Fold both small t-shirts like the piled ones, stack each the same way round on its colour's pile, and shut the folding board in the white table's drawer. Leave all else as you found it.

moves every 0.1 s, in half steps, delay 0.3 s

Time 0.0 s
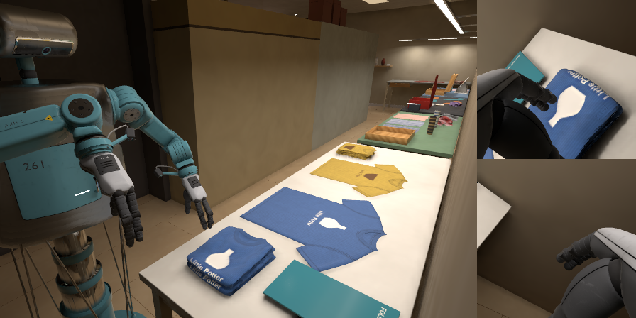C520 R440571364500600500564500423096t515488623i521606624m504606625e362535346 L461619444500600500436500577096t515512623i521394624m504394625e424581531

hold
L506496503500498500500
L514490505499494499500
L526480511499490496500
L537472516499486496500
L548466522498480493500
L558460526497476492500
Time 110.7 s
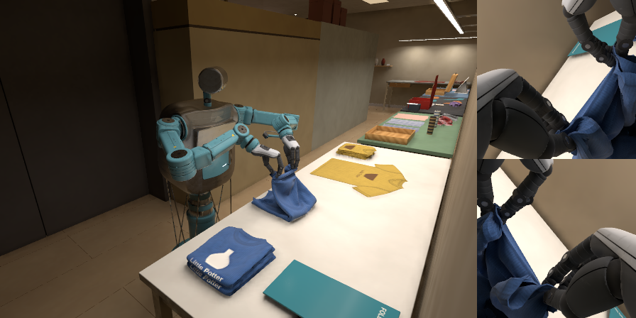C520 R531610512528596489589471466000t514545622i522555625m503554625e444586474 L554610533510595472468530590000t516464625i522449626m507451626e568584637

R483526517499500499500e497512503 L483526517
R487520510e497512503 L487520510499500499500
R492516509e497512503 L490514507
R496508504e499506501 L496508504
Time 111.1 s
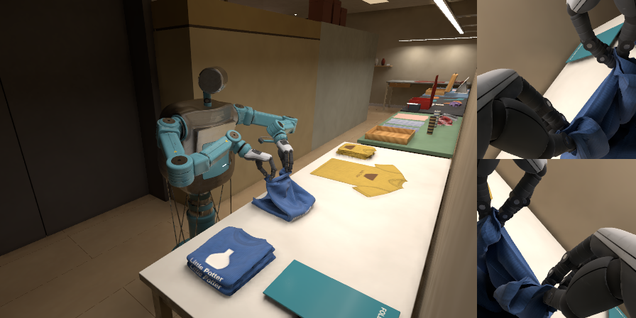C520 R527616517532594487587466466000t514545622i522555625m503554625e444590475 L549616538511594467471534589000t516464625i522449626m507451626e567588642

Re500502500
R500500500501502499500
hold
R500500500500500500500
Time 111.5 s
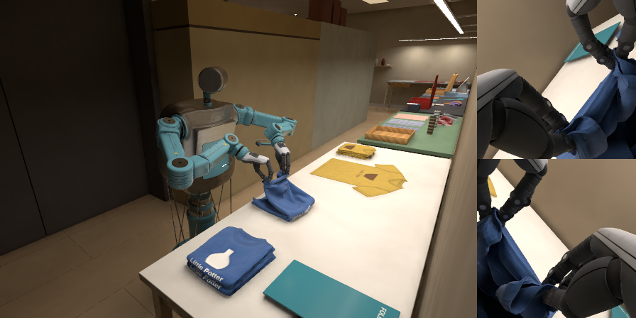C520 R525618518532594487587465466000t514545622i522555625m503554625e443592475 L547618539511594467471535589000t516464625i522449626m507450626e567590643

hold
hold
hold
hold
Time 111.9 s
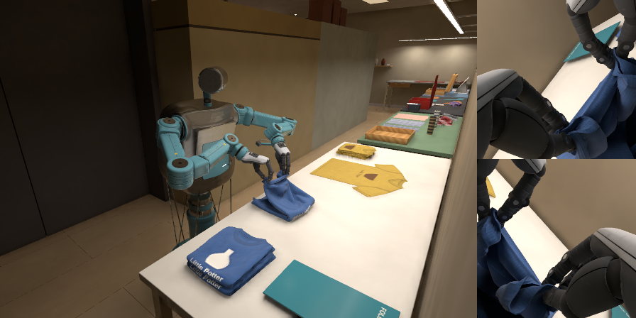C520 R525618518532594487587465465000t514545622i522555625m503554625e443592475 L547618539511594467471535589000t516464625i522449626m507450626e567590643

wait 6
R499506501499500499500 L499506501497500500500
R494514503 L496514504
R493522504500498497500 L492522506497500500500
R492526503499498496500 L490528504496498499500
R487534504497498494500 L489534506494498497500e492522509
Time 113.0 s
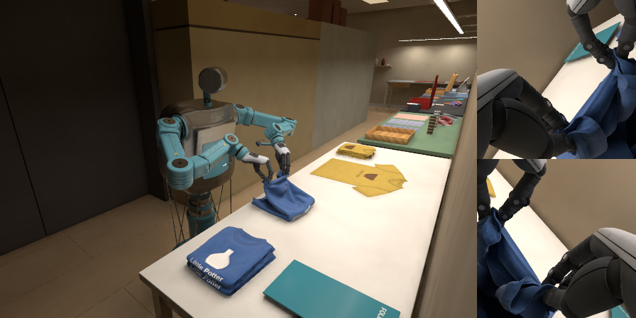C520 R525619518533594487587465465000t514545622i522555625m503554625e443593475 L547619539511593466471536589000t516464625i522449626m507450626e566591644

R486540506497498494500 L487538507494498497500
R489542506500498494500e479520502 L487542507496498499500
R493542504499498496500 L489542506496498499500
R496544501497498497500 L493544504
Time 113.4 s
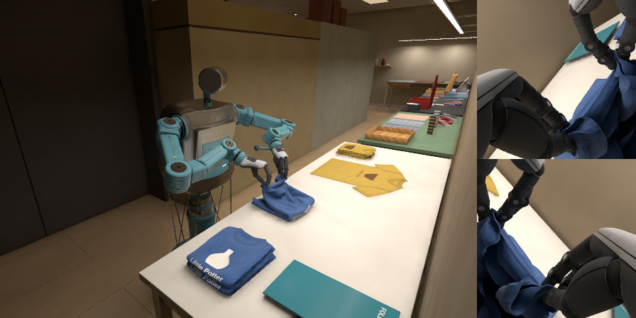C520 R523626519536592486586461467000t514545622i522555625m503554625e439598476 L545626541513592463470539587000t516464625i522449626m507450626e565596646

R496544501500498497500i498480491 L494544503499498499500
R496538501 L496538501499498499500
R497532500500498500500 L496532501
R499524501i500480490 L499526501499498501500
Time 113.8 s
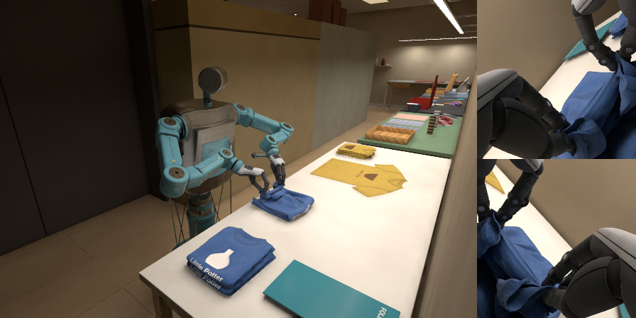C520 R521635520539591485585459469000t514545622i522554625m503554625e435602477 L543635542514591461469541586000t516464625i522449626m507450626e562602648

R500518500t506526487 L499518501
R500510500
L500502500
hold
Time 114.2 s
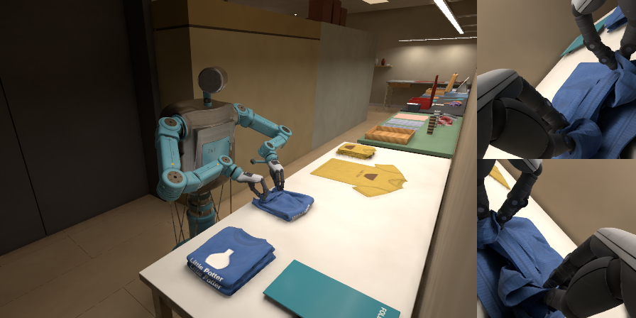C520 R521641520539591486586458470000t513544622i520554625m503554625e433605478 L543641542514591461468542585000t516464625i522449626m507450626e560606648

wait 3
R501500499 L501500499
hold
R501500499499500499500
hold
hold
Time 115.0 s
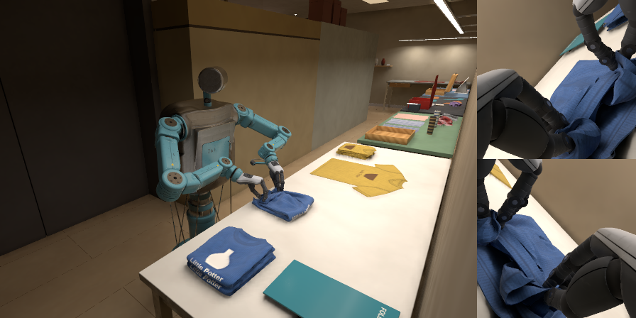C520 R521642520539591486586458470000t513545622i520555625m503554625e433605478 L543642542514591461468542585000t516464625i522449626m507450626e559606648

hold
Rt506523488i500482491m502490495 Lt503467485i497522489m498512493
Rt504508496i500494497m502500498 Lt501483493i499505498m498501497
Rt503486501i502511500m501513500 Lt499505499i500487501m498484500
Rt503475502i502518500m501514499 Lt499517500i499479500m498480500
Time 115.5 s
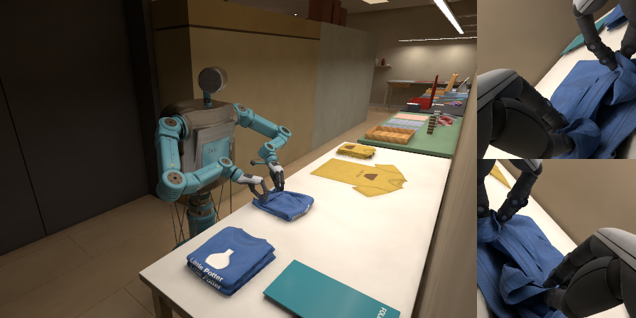C520 R521642520540591485585458470000t513545622i519555625m503554625e433605478 L543642542514591460468542585000t516464625i522449626m507450626e560606648

Rt503473502i502520500m500516500 Lt499521500i499479498m499482499
Rt501483501i501512500m500511500 Lt500516500m499487499
Rt500494500 Lt500506500i500495499
Rm500502500
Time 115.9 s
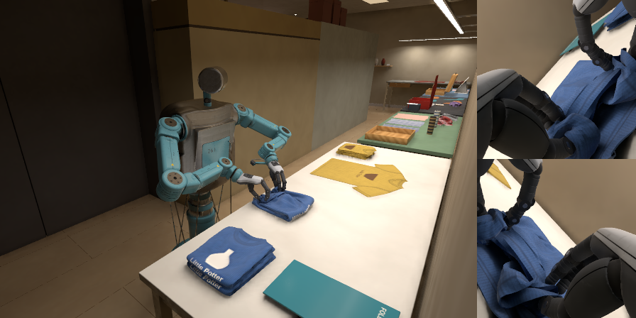C520 R521642520540591486585458470030t515525624i520570625m504569625e433605478 L543642542514591460468542585029t515476624i521431626m504432626e559606648

Rt500501500 Lt500499500m500499500
Ri500499500 Lt500499500
Ri500501500m500501500
Rt500504500i500499500m500499500
Rt500508499i500496500m500498500
hold
Rm500498500
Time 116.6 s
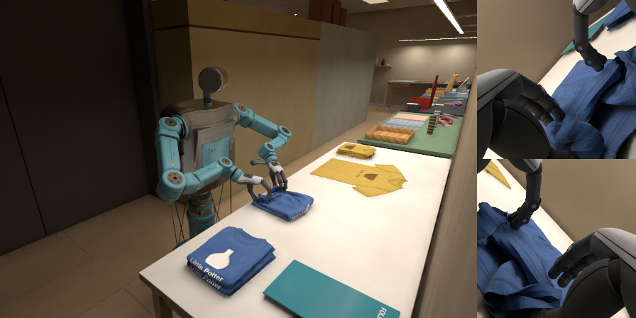C520 R521642520540591486585458470041t515519624i521575625m504575625e433605478 L543642542514591460468542585040t515481624i521425625m504425625e559606648

Rt500500501
R497498503501500501500 L499500501501500499500
R494498506501500504500t500498501i500501500m500499500 L494498503503500500500
R489496509503500508500 L487496507507500504500
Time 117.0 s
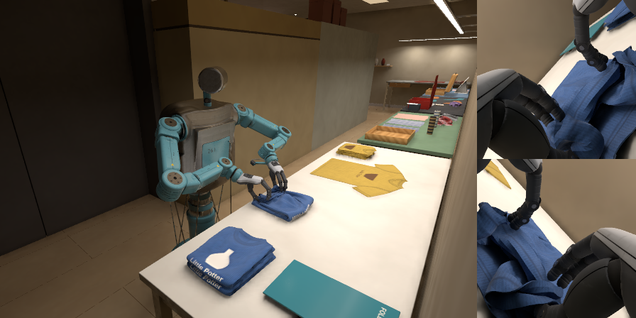C520 R521642520540591486585458470030t515526623i521571625m504572625e433605478 L543642542514591460468542585040t515481624i521425625m504425625e559606648

R485494513504500510500m500499500e511488497 L483494512511500505500e510486487
R483484514506500517500 L482484513517498505500e515478479
R483472512509500522500 L482472513523498508500
R489460503509500525500t500499500 L490460510526498511500
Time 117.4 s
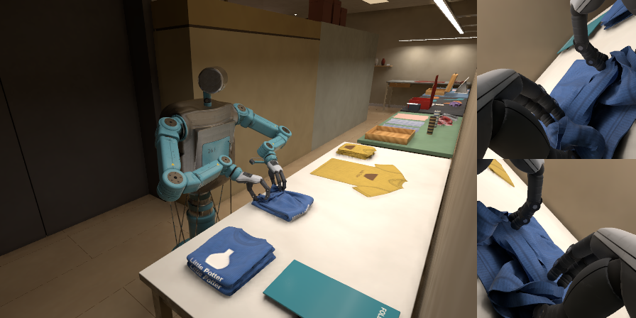C520 R519641522535593488587463469032t515525624i521572625m504571625e435604477 L540641544513593465467537587040t515481624i521425625m504425625e560605647

R496454496509500528500 L500454506526496511500
R500448489509500528500t500495500i500503500m500503500 L509448503526496511500
R501446484509500528500t500495500 L514446503528496511500
R501444482509500528500 L517444503528496511500
